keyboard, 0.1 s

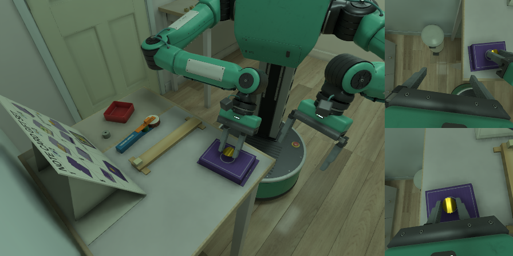R 79 539 472, -29 86 -42, -82 0 57, 36. L 257 476 407, -29 93 -23, -62 -1 78, 109. Base. Camera 598, -3 68 73, 100 5 0

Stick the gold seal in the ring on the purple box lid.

R> a1 f4 x1
